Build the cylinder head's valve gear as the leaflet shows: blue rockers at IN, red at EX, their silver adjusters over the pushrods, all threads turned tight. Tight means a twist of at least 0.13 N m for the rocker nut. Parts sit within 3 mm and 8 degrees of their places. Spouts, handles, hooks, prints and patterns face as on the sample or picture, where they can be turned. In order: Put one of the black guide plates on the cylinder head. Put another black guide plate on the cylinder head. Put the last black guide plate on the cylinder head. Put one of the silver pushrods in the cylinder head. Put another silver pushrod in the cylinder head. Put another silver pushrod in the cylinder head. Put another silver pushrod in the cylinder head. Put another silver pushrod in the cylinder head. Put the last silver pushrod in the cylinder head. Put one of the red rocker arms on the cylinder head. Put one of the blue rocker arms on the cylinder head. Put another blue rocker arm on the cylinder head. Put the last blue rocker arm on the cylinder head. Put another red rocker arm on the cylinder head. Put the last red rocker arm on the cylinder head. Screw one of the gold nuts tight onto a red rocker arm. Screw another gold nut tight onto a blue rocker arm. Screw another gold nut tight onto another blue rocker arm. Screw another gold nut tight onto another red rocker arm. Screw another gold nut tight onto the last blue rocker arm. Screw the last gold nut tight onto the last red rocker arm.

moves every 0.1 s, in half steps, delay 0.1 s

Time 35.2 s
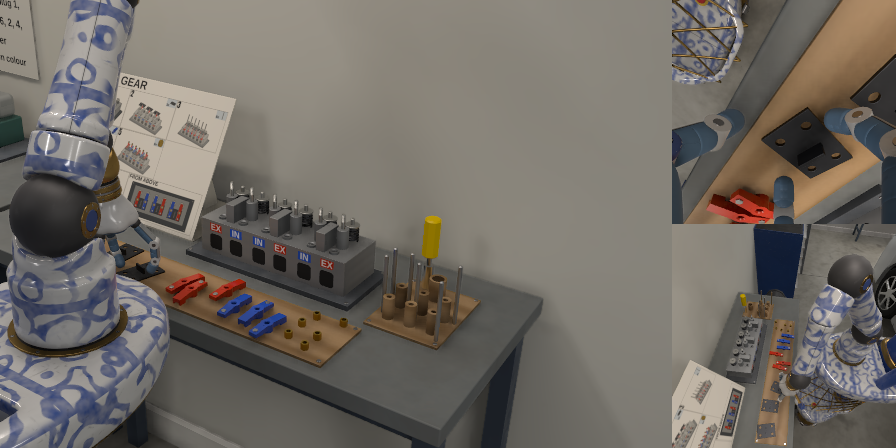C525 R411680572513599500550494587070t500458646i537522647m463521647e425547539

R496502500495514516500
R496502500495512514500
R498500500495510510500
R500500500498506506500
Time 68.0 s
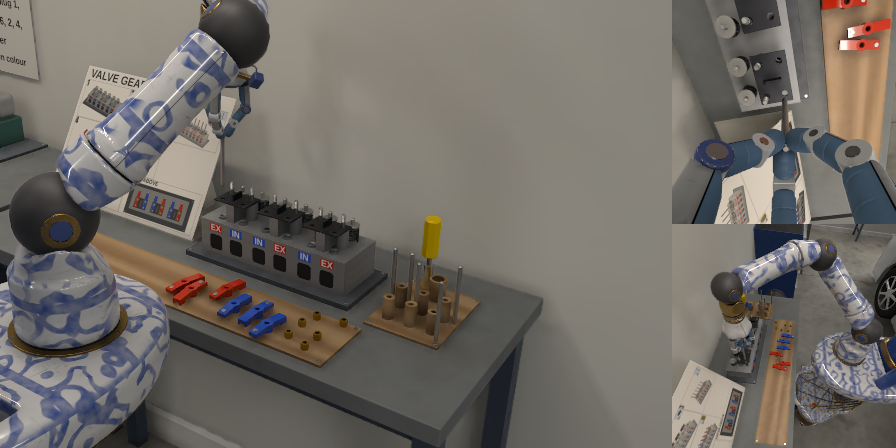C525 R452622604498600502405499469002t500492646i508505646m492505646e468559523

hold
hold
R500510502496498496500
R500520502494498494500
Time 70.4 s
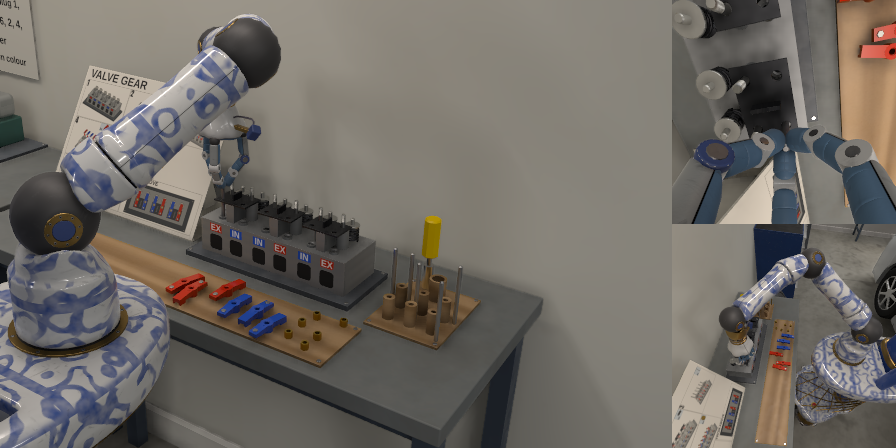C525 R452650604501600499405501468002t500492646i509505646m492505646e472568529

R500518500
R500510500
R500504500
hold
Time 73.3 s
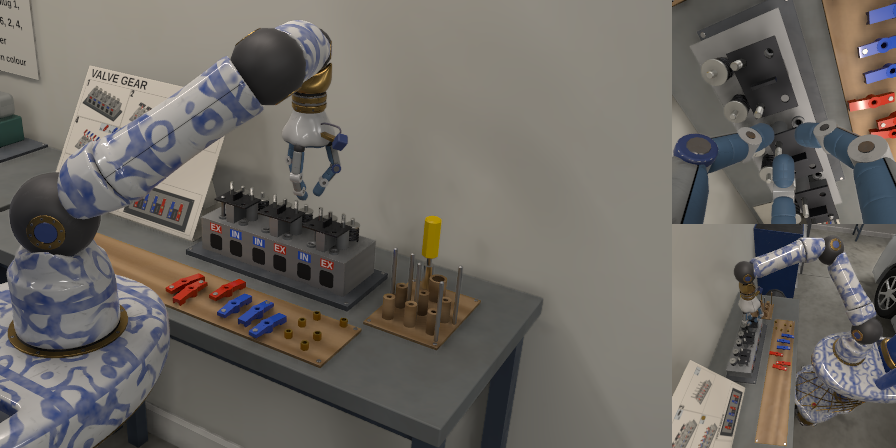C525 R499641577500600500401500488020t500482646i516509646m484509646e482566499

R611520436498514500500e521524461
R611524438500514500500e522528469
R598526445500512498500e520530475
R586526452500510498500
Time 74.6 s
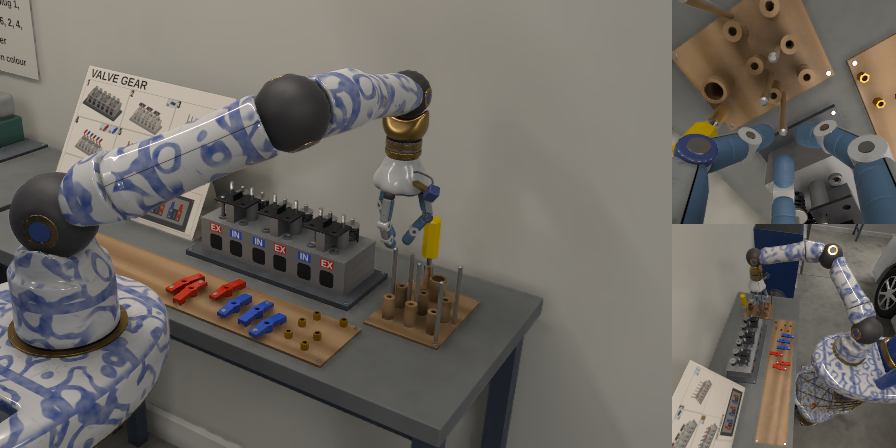C525 R532652558500600500400500503020t500482646i516509646m484509646e489576491

R500524500
R500520500
R500514500
hold
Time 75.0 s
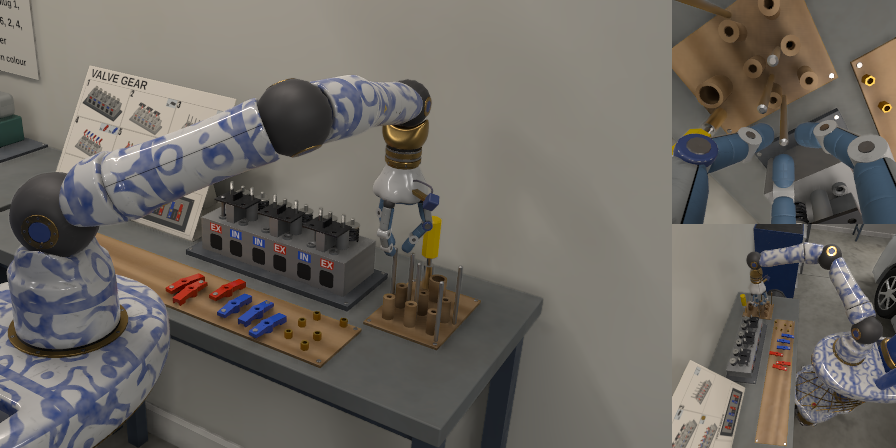C525 R532656558500600500400500503020t500482646i516509646m484509646e490578491

hold
hold
Rt500504500i496498500m504499500
hold
Rt500504500i496498500m504498500
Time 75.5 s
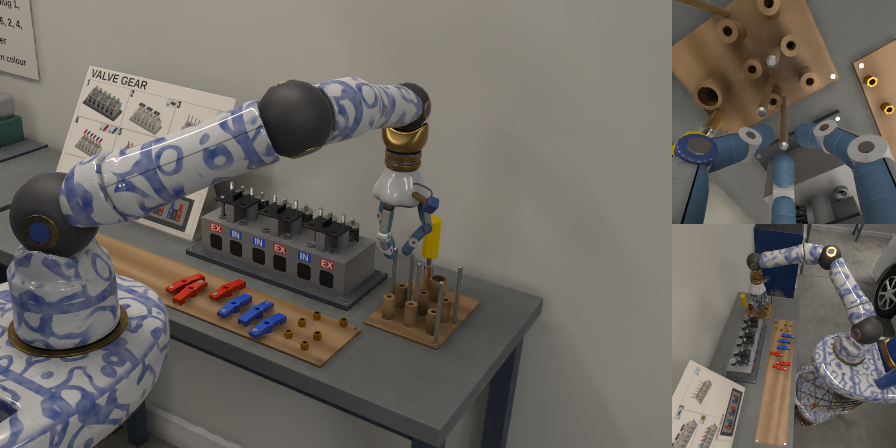C525 R532657558500600500400500503017t500484646i514508647m486508646e490578491

Rt500504500i496497500m503498500
Rt500504500i496497500m503498500
Rt500504500i496497500m504498500
Rt500504500i495498500m504498500
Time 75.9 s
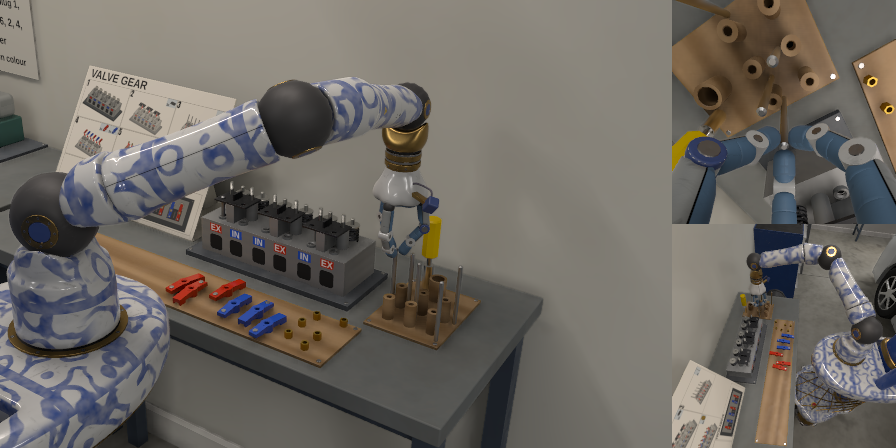C525 R532657558500600500400500503007t500489646i510506647m489506646e490578491

Rt500501500i499500500m504498500
Rt500502498i496498497m503498498
Rt500506496i491494494m508495495
Rt500509495i487492492m511493493
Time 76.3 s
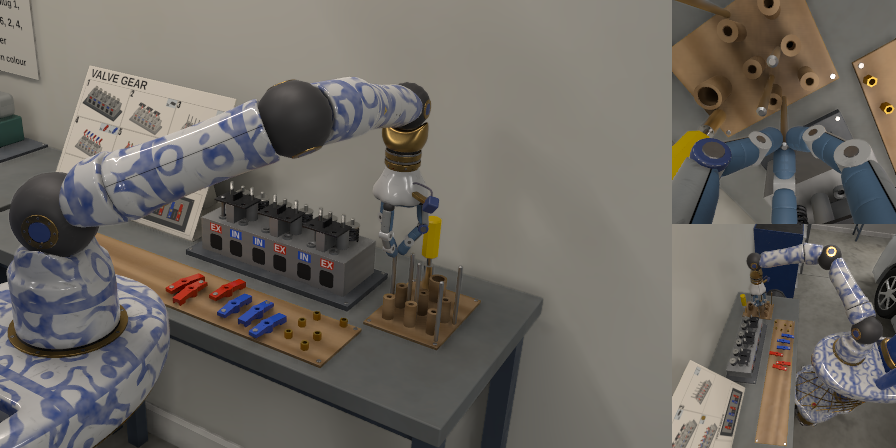C525 R532657558500600500400500503003t500490646i509505646m491505646e490578491

Rt500507497i490495495m508495495
R498490500i491495495
R498472500
R498440500
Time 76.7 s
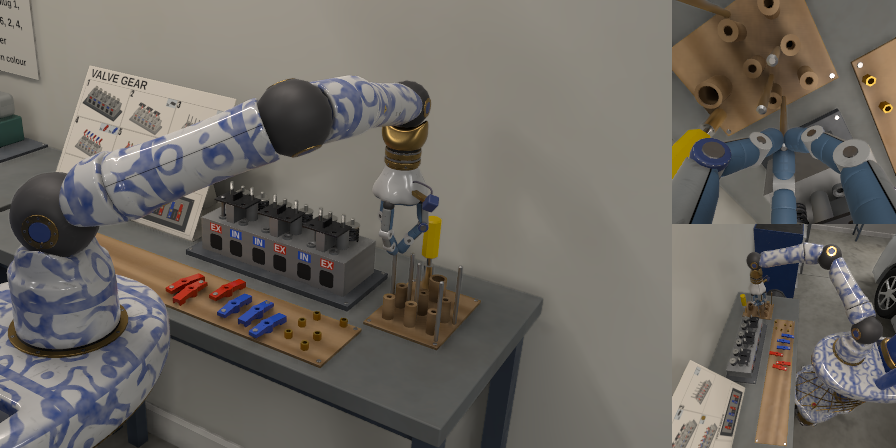C525 R532654558500600500400500503003t500491646i508504646m491505646e490577491

R496406502e484468501
R477392512500504500500
R446398530500508500500t500508496i490494494m510495494
R419416546500512500500t500509495i488493493m511494493
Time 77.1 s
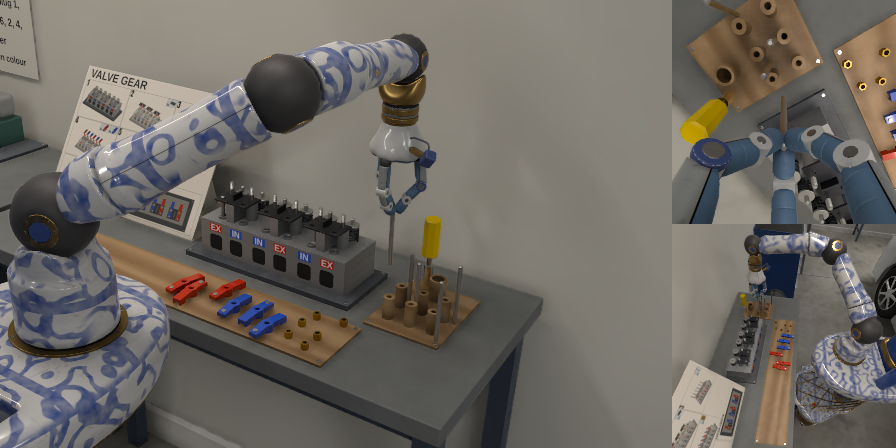C525 R526632562500600500400500506002t500491646i508504646m492505646e484567492

R402436555500514502500t500510495i487493492m512493492
R393452561500514502500e468464530
R389464562500516502500e470470532
R387474562500516502500e469472538
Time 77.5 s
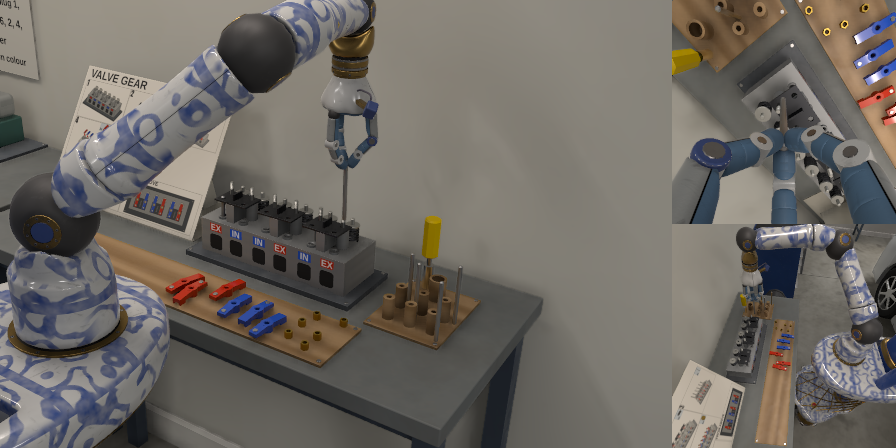C525 R503621575500600500402500517002t500491646i508504646m492505646e476558498

R385480564500516502500e469476542
R383488564500516502500e469480548
R387496562500516502500e468484550
R394504559502516502500e470492550
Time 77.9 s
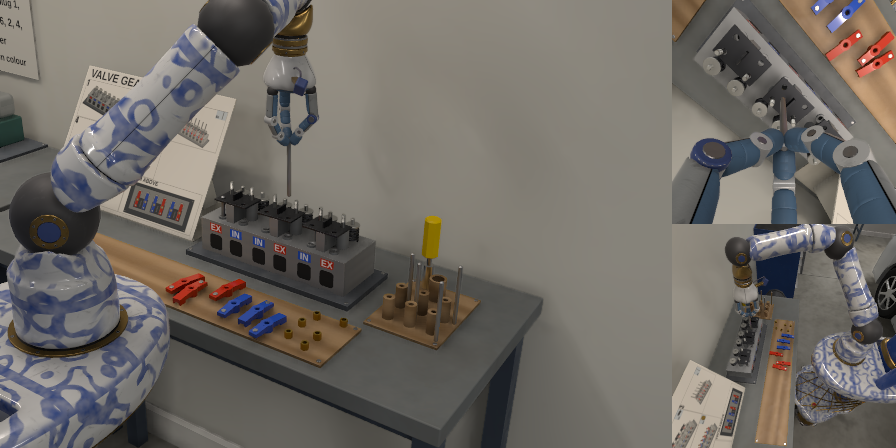C525 R478618589500600499404500530002t500491646i508504646m492505646e469553509

R408512552502512502500e477498544
R433518537500510502500e485502537
R465520520500506500500e494504522
R485516507
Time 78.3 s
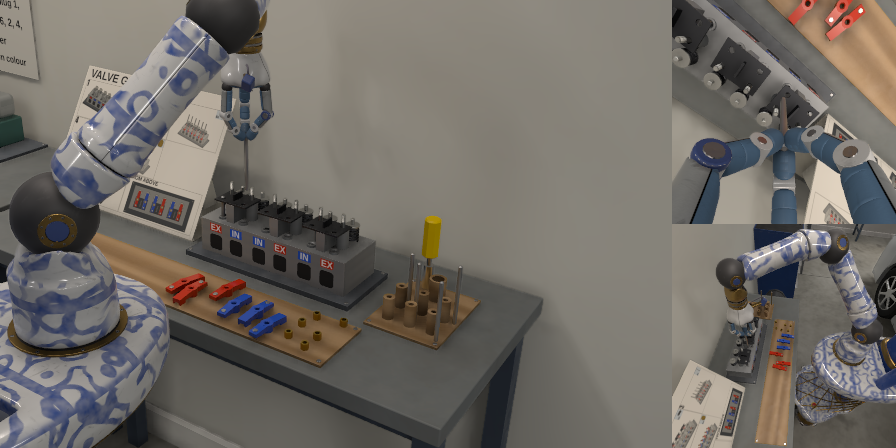C525 R463622597500600499407500537002t500491646i508504646m492505646e465553517

R496508502
hold
hold
hold
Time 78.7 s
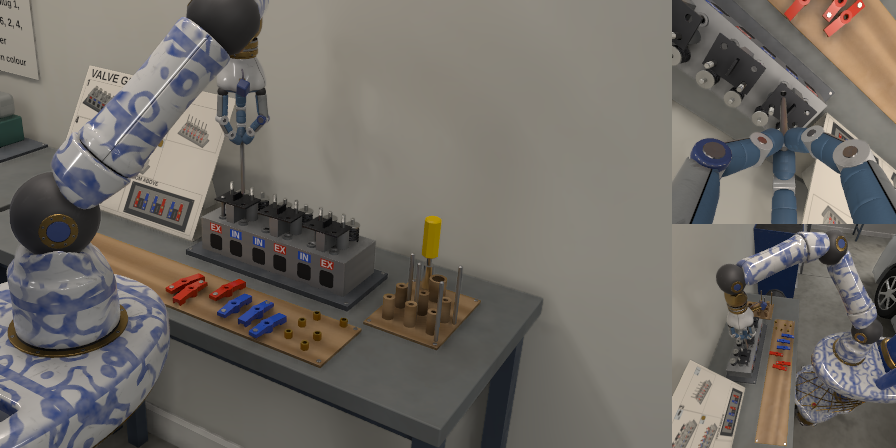C525 R462623598500600500407500537002t500491646i508504646m492505646e465553517

R500508500498500502500
R502518500
R502522502
R500520500
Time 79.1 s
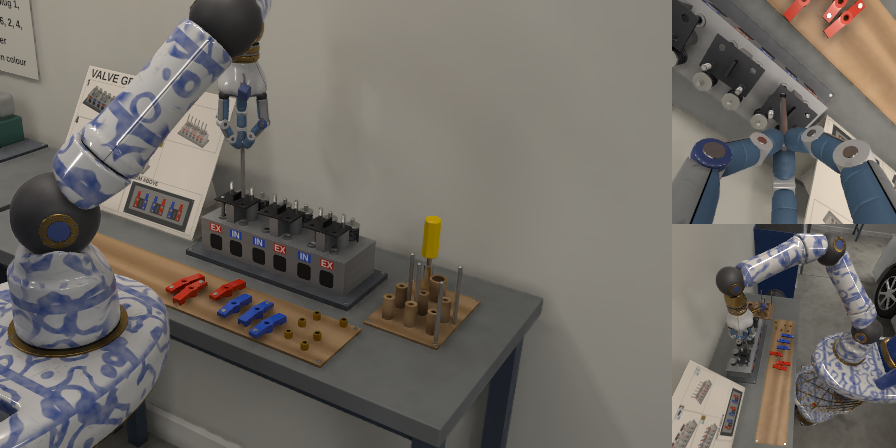C525 R462626598499600499407500537002t500491646i508504646m492505646e466554518

R500516500
R500514500
R500512500
R500510500
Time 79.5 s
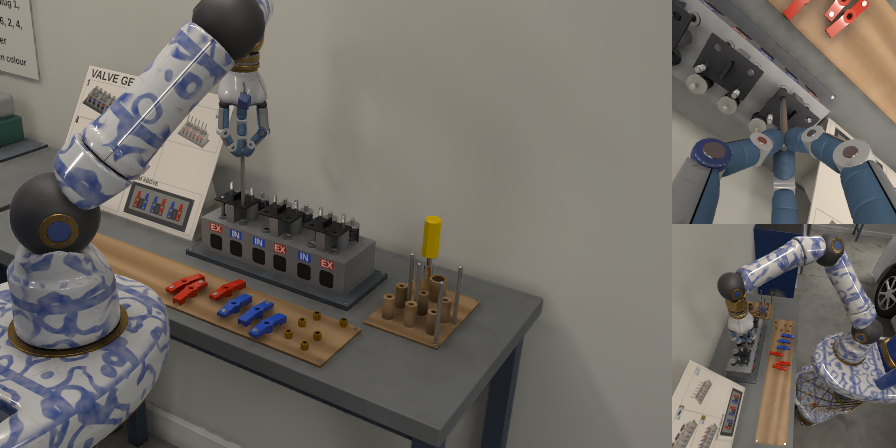C525 R462629598499600499407500537002t500491646i508504646m492505646e467555518

hold
hold
hold
R500510500
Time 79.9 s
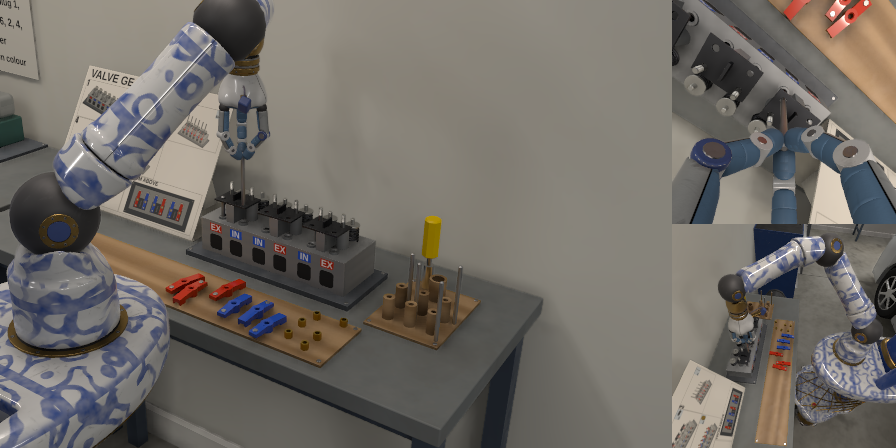C525 R462630598499600499407500537002t500491646i508504646m492505646e467555518

R500524500498500500500
R500532500
R500536500
R500544498
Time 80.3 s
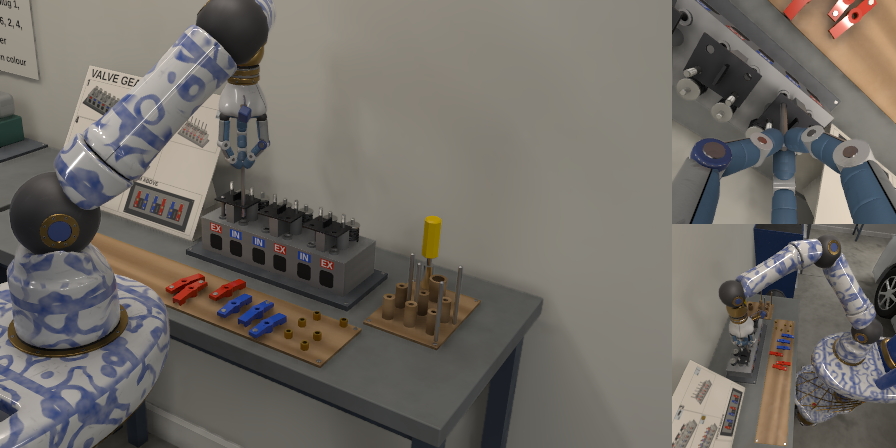C525 R462637598499600498407500537002t500491646i508504646m492505646e468557520

R500550500
R500552500e516522507
R500550500
R500540500
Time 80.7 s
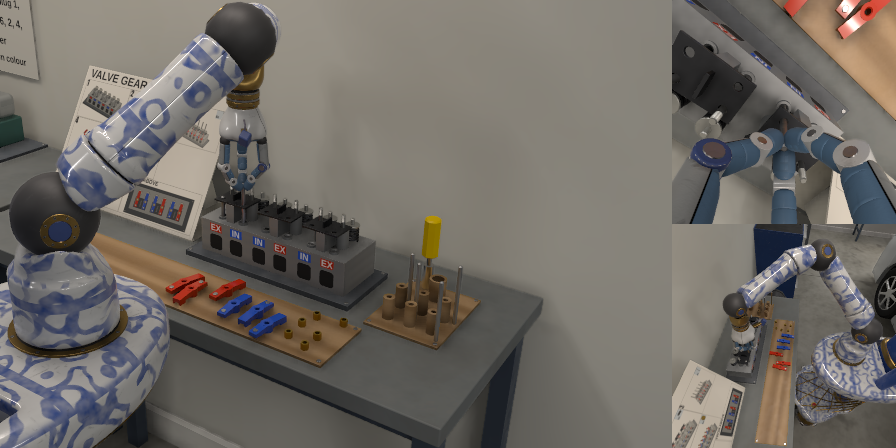C525 R462648598499600498407500537002t500491646i508504646m492505646e471562522

R500528500
R500518498
R500510500
hold
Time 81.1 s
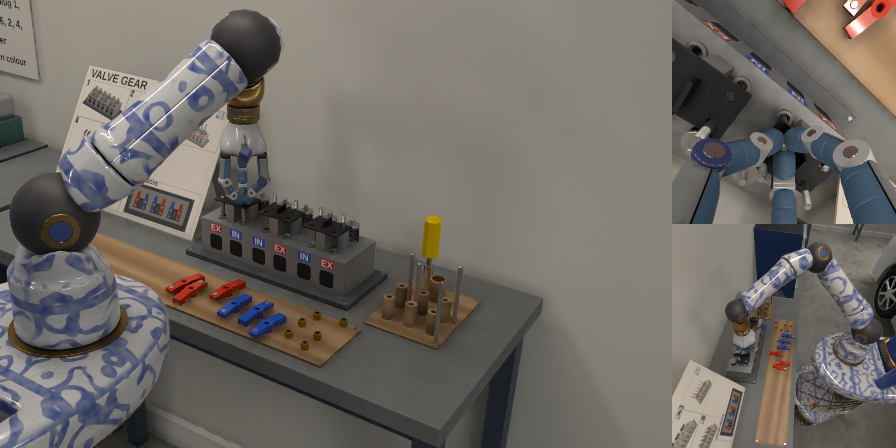C525 R462653598499600498407500537002t500491646i508504646m492505646e472563523

hold
Ri488492492
hold
Rt500507496i491494494m509494494
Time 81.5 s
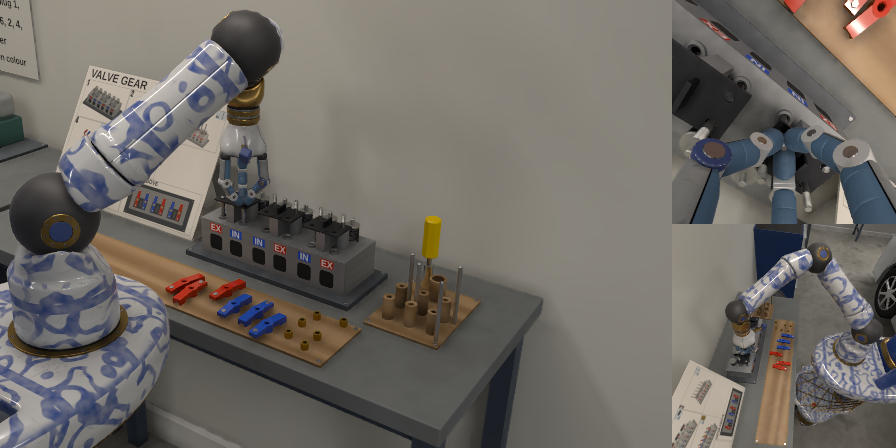C525 R462653598499600498407500537002t500491646i508504646m492505646e472563523

Rt500503498i497498498m503498498
Rt500499500i500501500m499500500
Rt500499500i501501500m499501500
Rt500498500i501501500m499501500
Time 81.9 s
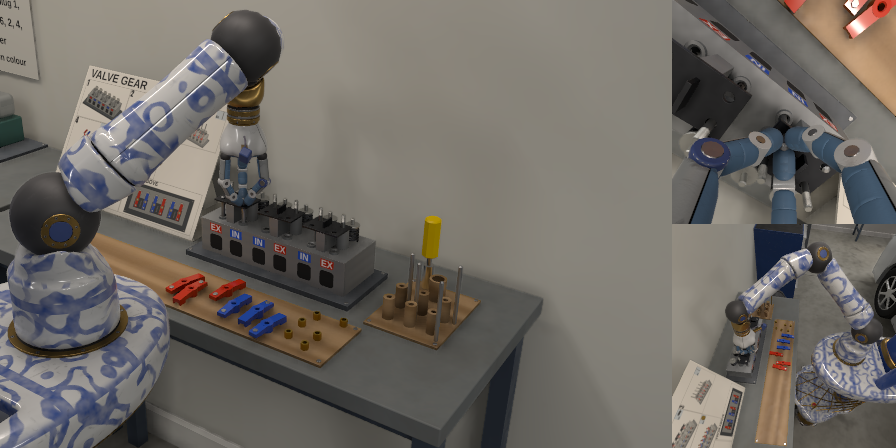C525 R462653598499600498407500537005t500489646i509505647m490506646e472563523

Rt500498500i502501500m498501500
Rt500494500i506503500m495503500
Ri506503500
Rt500495500
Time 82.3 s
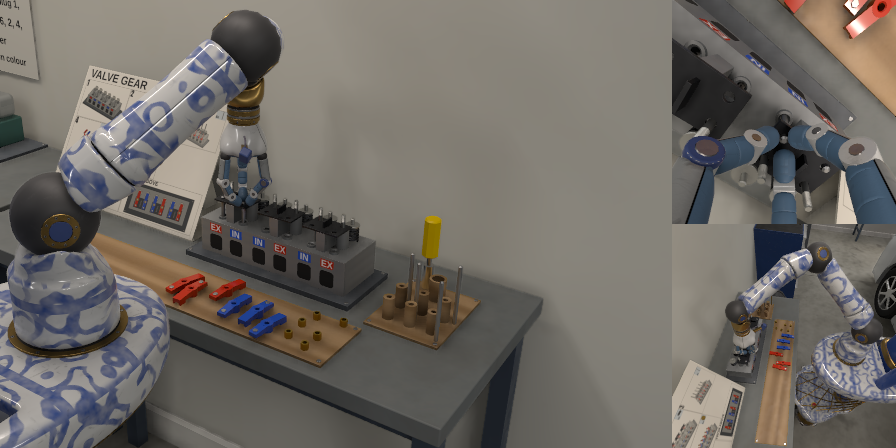C525 R462653598499600498407500537015t500484646i514507646m487508646e472563523

hold
Rm498501501
R500498500i500501500
R500494500
R500482500
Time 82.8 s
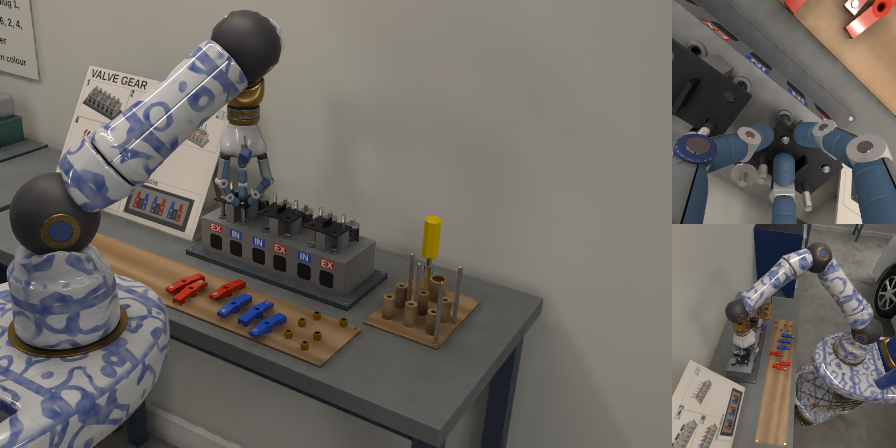C525 R462653598499600498407500537019t500482646i516509647m485509647e472563523

R504464496
R525440484500498500500
R552428470500496500500
R581444454502496500500e516486441
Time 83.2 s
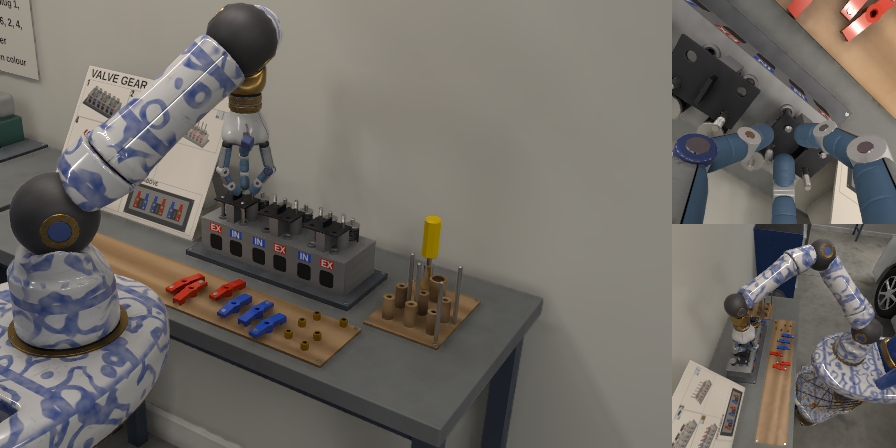C525 R466643595499600498407500536020t500482646i515509647m484509647e471558517

R602470443500494500500e526500438
R611488438500492500500e528506440
R609500438500492500500e528512446
R611508436500494500500e527518452
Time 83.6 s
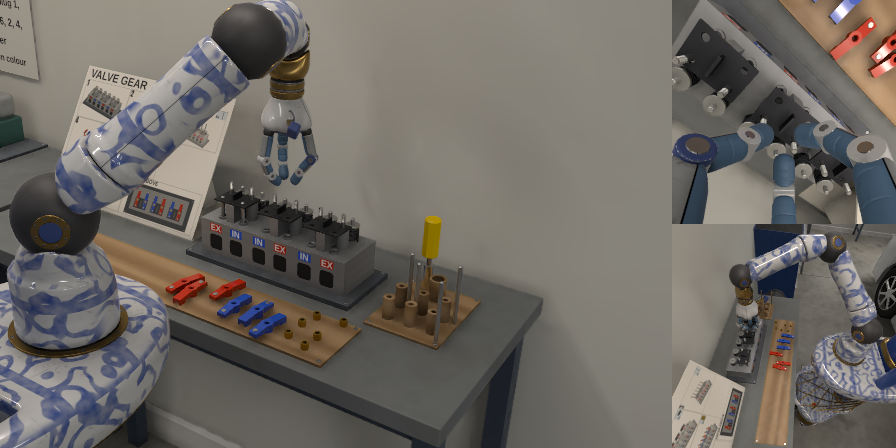C525 R488637583499600499405499531020t500482646i515509647m484509647e477559503

R611514438500494498500e527524458
R611520438500492498500
R609526438500492498500
R607530439500494498500
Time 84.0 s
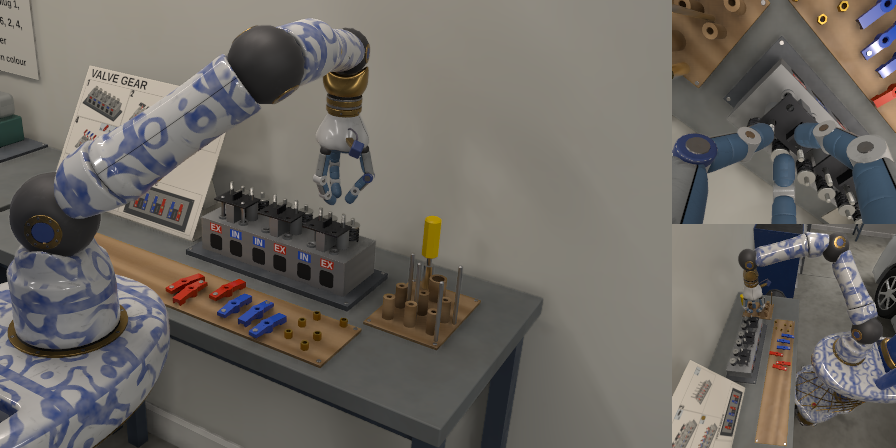C525 R513640568499600500403499526020t500482646i515509647m484509647e483566494

R604532443500494498500
R588534450500494498500e525542486
R569534461500496498500e523540490
R546528475
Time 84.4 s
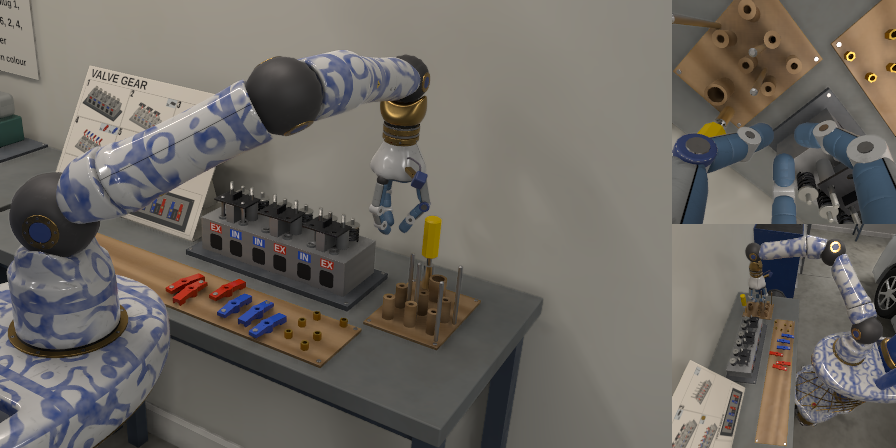C525 R534648556499600500402499521020t500482646i515509647m484509647e489575491

R525522488500498498500
R508510495
R502502498
hold
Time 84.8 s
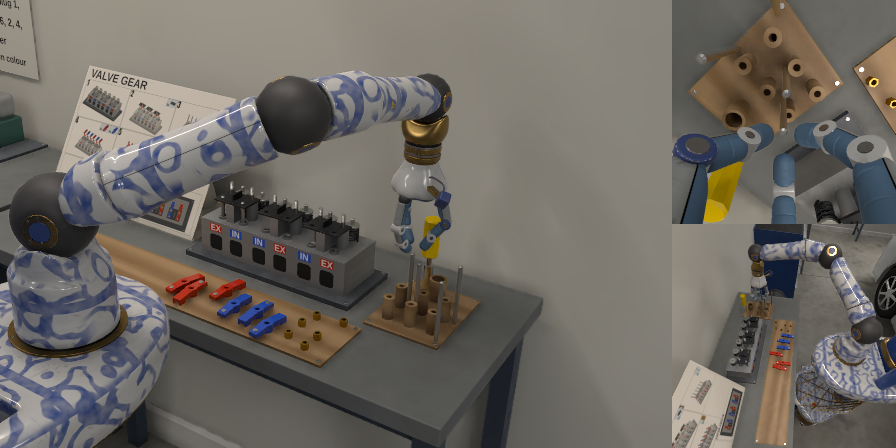C525 R539652553499600500402499520020t500482646i515509647m484509647e490577490

hold
hold
R500512500
R500524500
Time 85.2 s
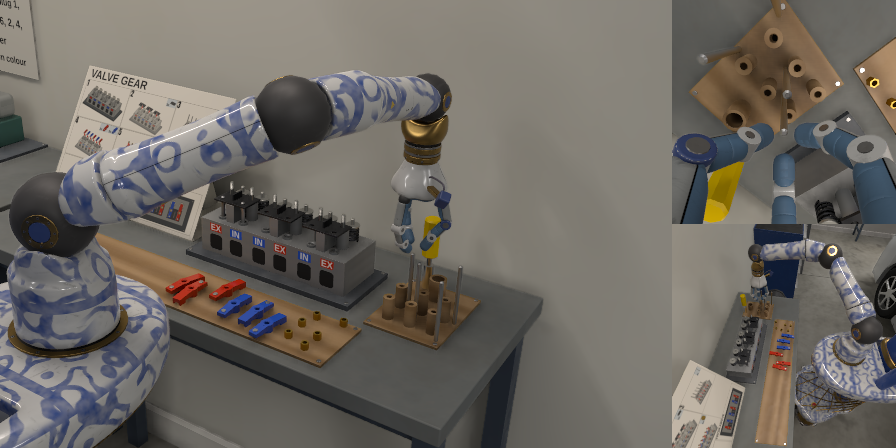C525 R539652554500600500402500520020t500482646i515509647m484509647e490577490

R500524500
R500518500
R498510500
hold
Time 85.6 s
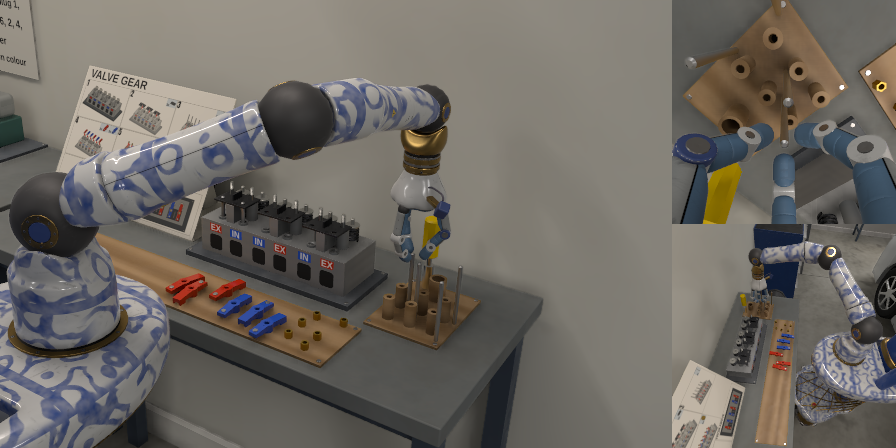C525 R539657554500600500402500520020t500482646i515509647m484509647e490579490

hold
Rt500502500i498498500m503498500
Rt500504500i496497500m505497500
hold
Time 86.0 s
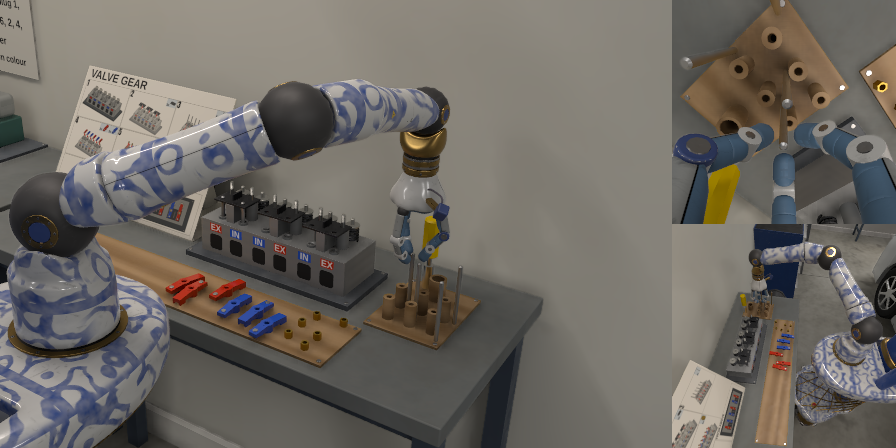C525 R539657554500600500402500520016t500484646i514508647m486508647e490579490

Rt500504501i495498500m505497500
Rt500504501i495498500m505497500
Rt500505500i495497500m505497500
Rt500506500i495497500m506497500
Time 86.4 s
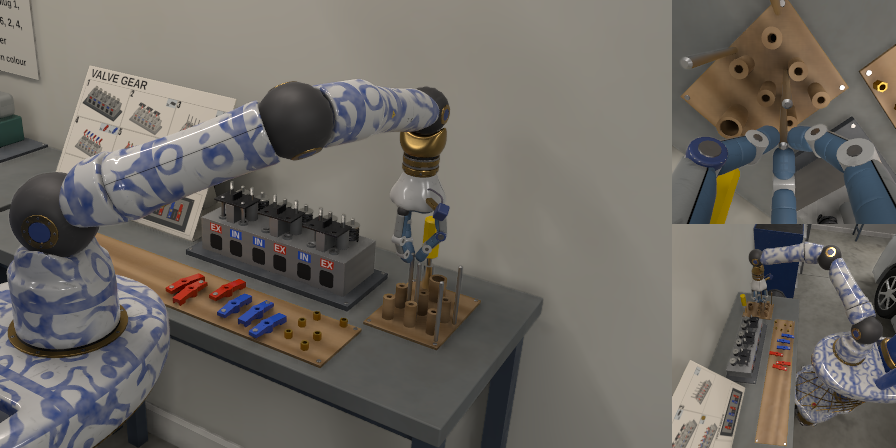C525 R539657554500600500402500520005t500488647i509506647m491505647e490579490

Rt500503498i497498498m503498498
Rt500506496i492495494m508495494
Rt500510494i487492491m513492490
R500498500t500511494i486492491m514492490
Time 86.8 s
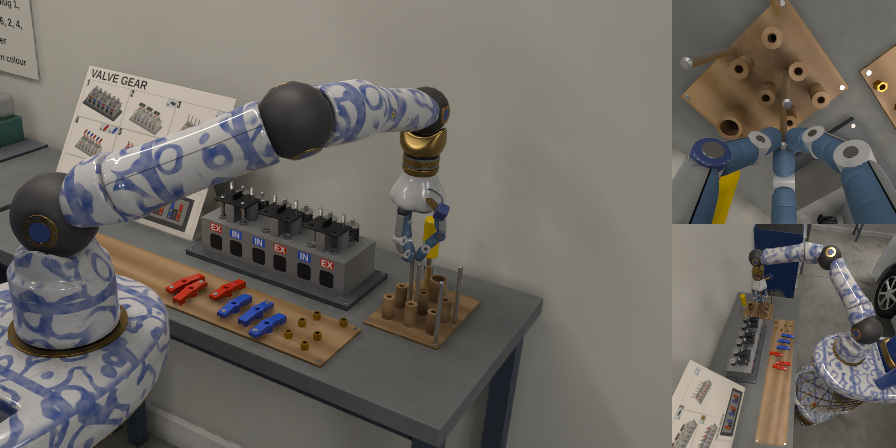C525 R539657554500600500402500520002t500490646i508505646m493504646e490579490

R500482500m514493491
R500462500m513493492
R498432500
R492408503e484468505
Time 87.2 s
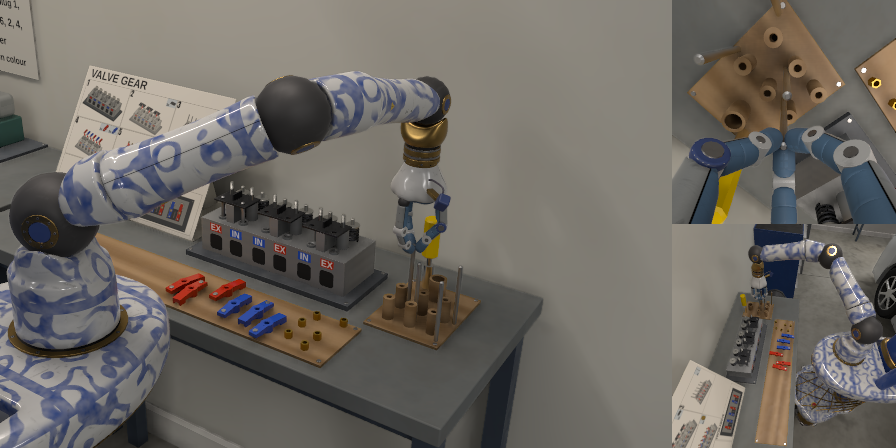C525 R539648554500600500402500520002t500490646i508505646m493504646e489575491

R465402520500492500500e477460506
R435414536498484500500e473454510
R412430550498480500500
R404446555500478500500
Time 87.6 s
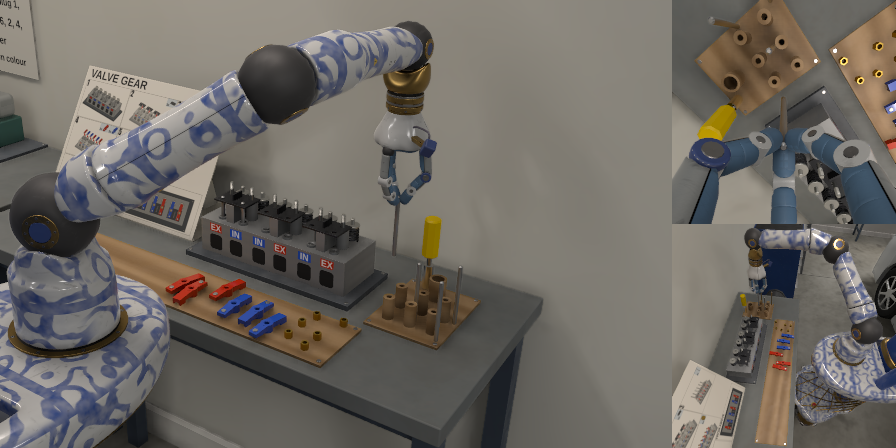C525 R526629561501600499401501510002t500490646i508505646m493504646e483565492

R398458557500476502500
R394464559500476502500e476474524
R393472561500476502500e480480529
R391478560500476502500e479484535
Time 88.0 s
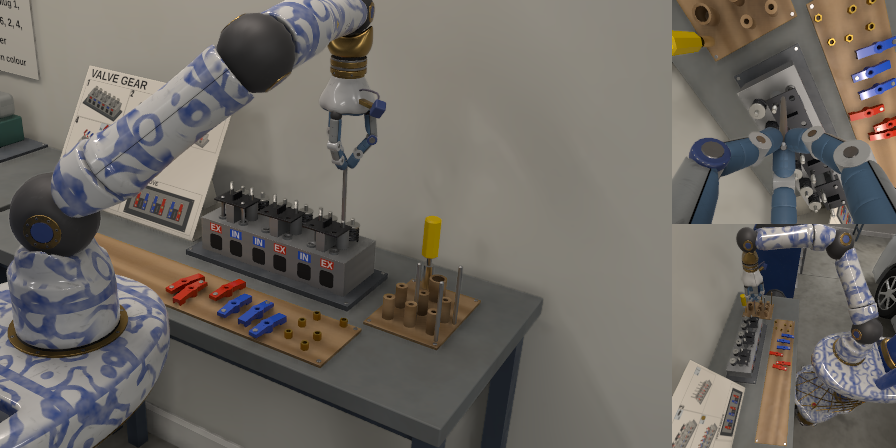C525 R503621574501600499400501492002t500490646i508505646m493504646e477558498

R391484560500474502500e481488539
R396492559500476502500e483492543
R408500552500480502500e485496541
R429510539500484500500e490502533
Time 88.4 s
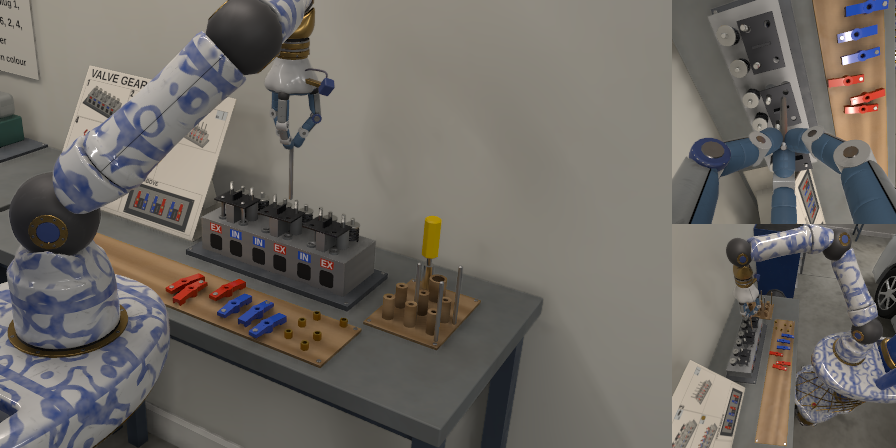C525 R480619587500600499403500474002t500490646i508505646m493504646e473556507

R454516525500488500500
R477516512
R492510505502498502500
hold
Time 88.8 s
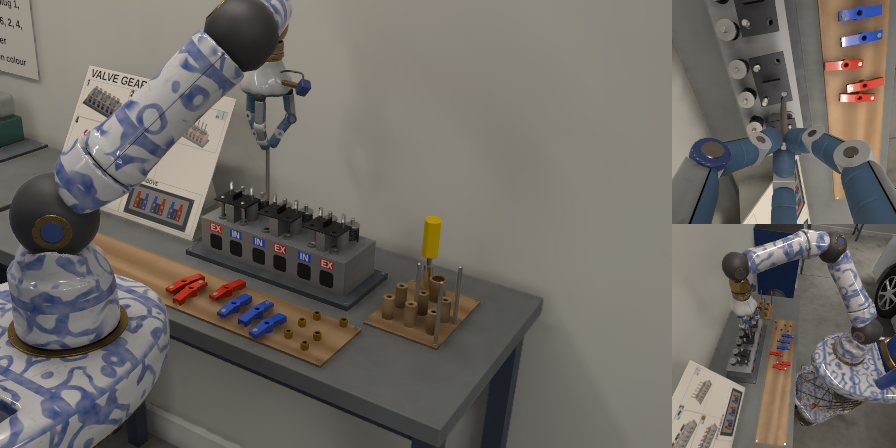C525 R474622591500600499405500469002t500490646i508505646m493504646e472557510

hold
hold
R500510498
R500522498
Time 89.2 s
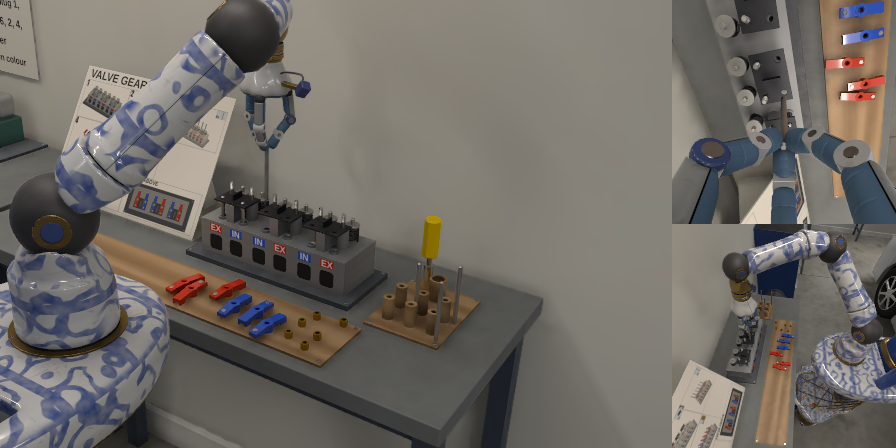C525 R474623591500600499405500469002t500490646i508505646m493504646e472557510

R500524498
R500520500
R502516500
R502514500
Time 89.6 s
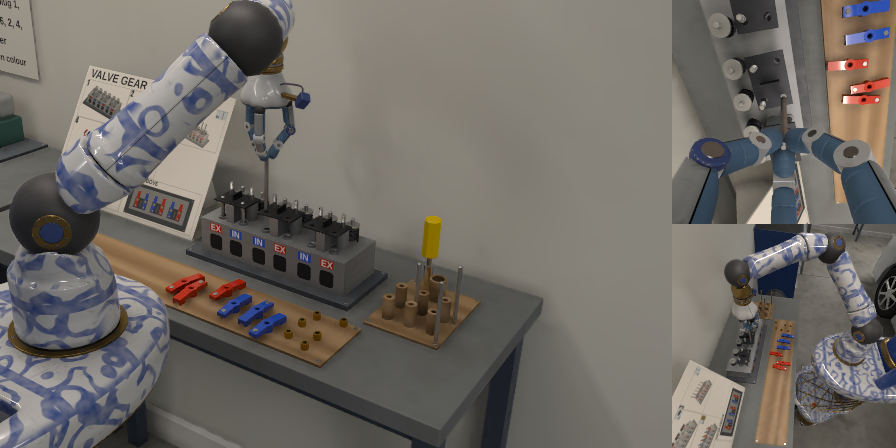C525 R474628591500600499405500469002t500490646i508505646m493504646e473558510

R500512500
R500508500
R500504500
Ri487491491
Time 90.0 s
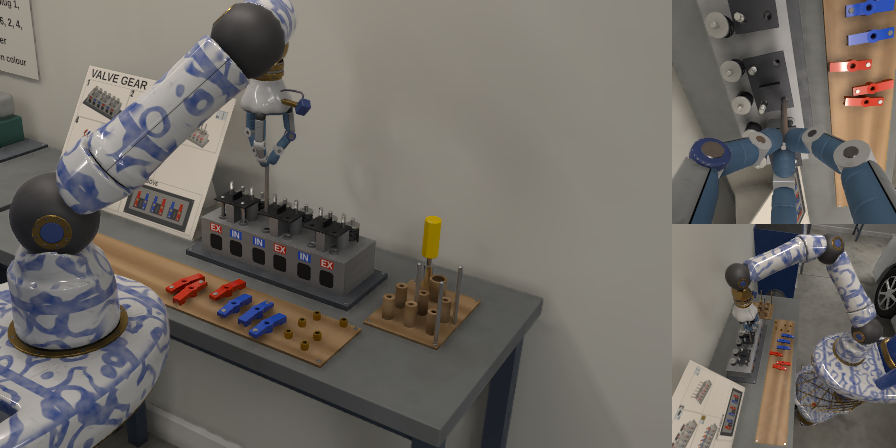C525 R474630591500600499405500469002t500490646i508505646m493504646e474559510

hold
hold
R500510500
R500522500
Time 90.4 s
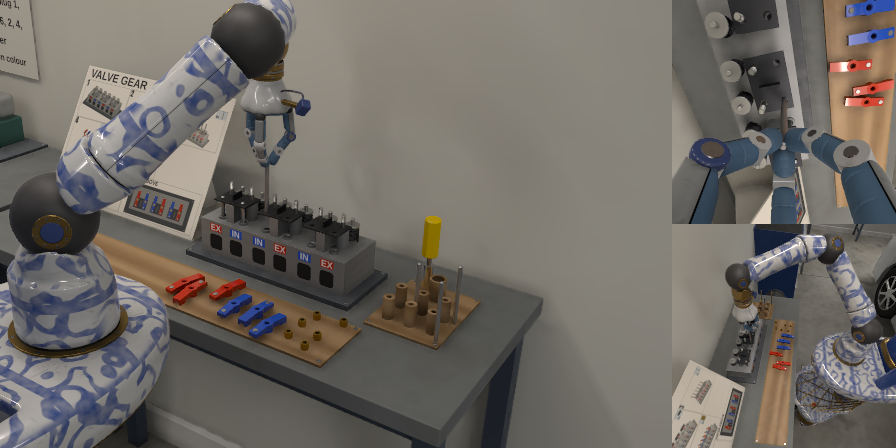C525 R474631590500600499405500469002t500490646i508505646m493504646e474559510

R500532500
R500538498
R498546500
R500550500
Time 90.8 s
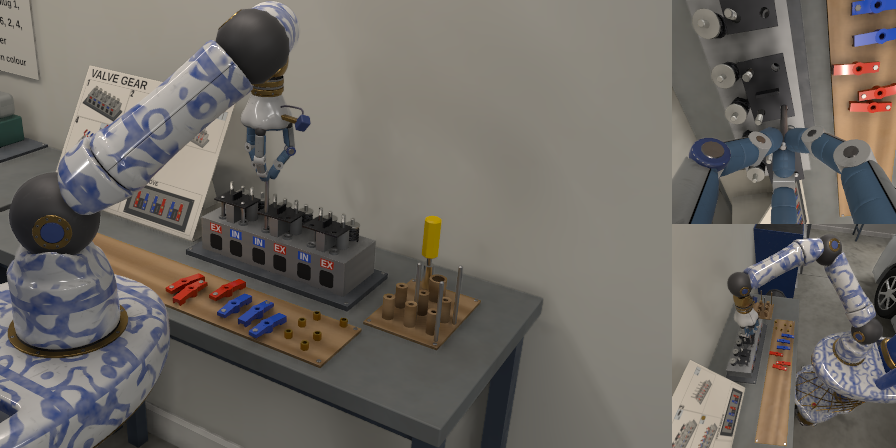C525 R474640590500600499405500468002t500490646i508505646m493504646e476561511

R500550500e516522505
R500550500
R500542498
R500528500
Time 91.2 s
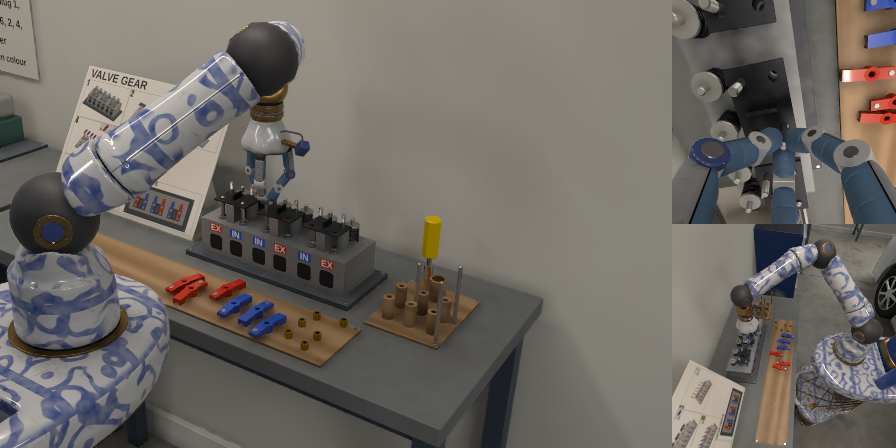C525 R474651590500600499405500468002t500490646i508505646m493504646e479566513

R500516500
R500510500
hold
hold
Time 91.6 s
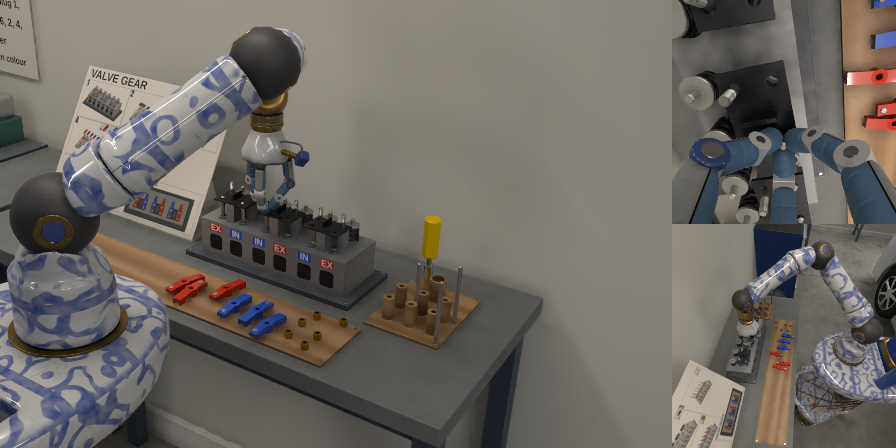C525 R474653590500600499405500468002t500490646i508505646m493504646e479567513

Rt500508496i490493494m509495495
Rt500503499i496498498m503498498
Rt500499500i501500500m499500500
Rt500499500i501501500m499501500
Rt500498500i502501500m499501500
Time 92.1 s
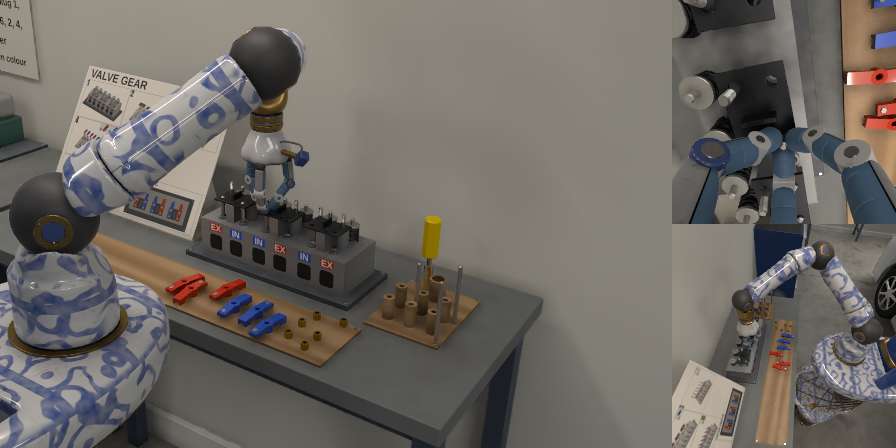C525 R474653590500600499405500468005t500489647i509505647m492504647e479567513

Rt500498500m498501500
Rt500494500i505502500m494504500
Rt500493500i505503500m493504500
Rt500493500
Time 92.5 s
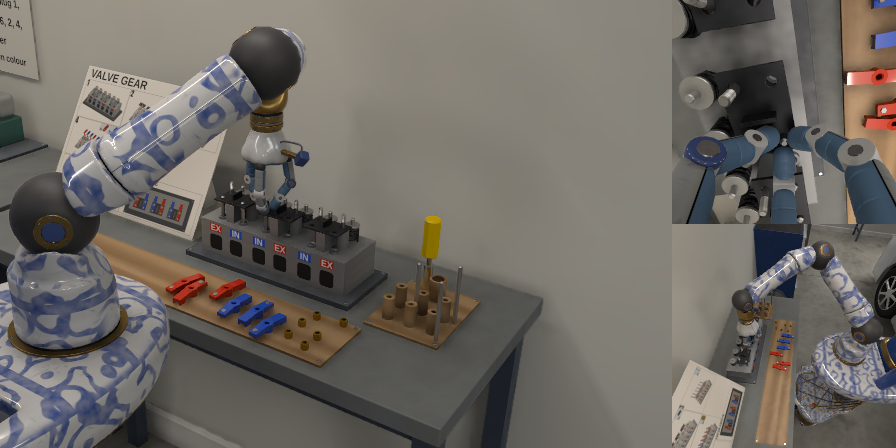C525 R474653590500600499405500468012t500485647i512507647m489507647e479567513

hold
Rt500499500
Rt500501500
R500496500
R500480500
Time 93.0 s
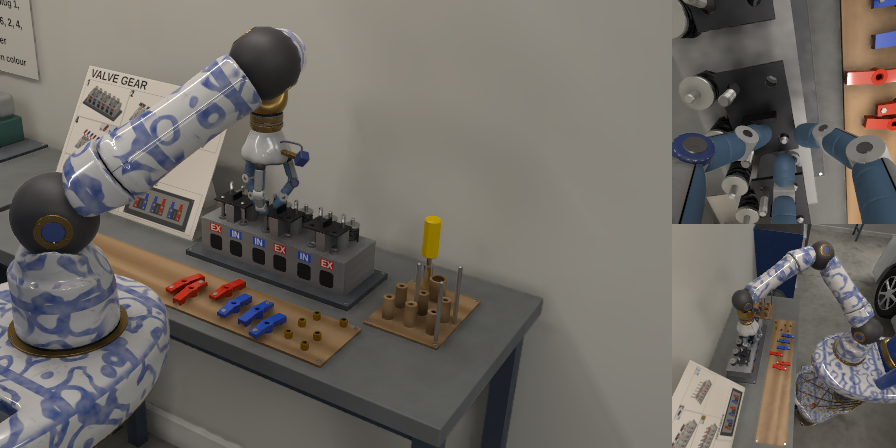C525 R474653590500600499405500468020t500481646i515509647m484509647e479567513

R506464494500502500500t500501500
R534458476500508500500
R565460457500514500500e508486450
R590474440500520500500e514494439
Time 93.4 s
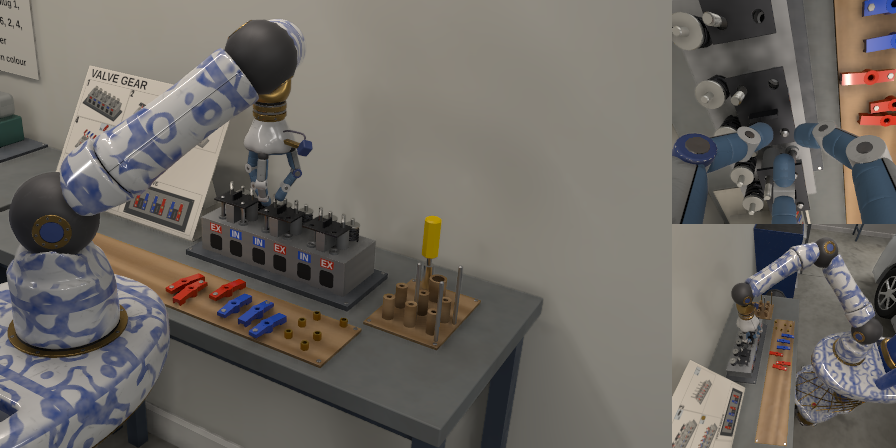C525 R479645587500600500404500473020t500482646i515509647m484509647e479563507

R605488431500524500500e514500439
R609498428500524500500e514506441
R607506427500524500500e514510449
R609510428498524500500e515516457
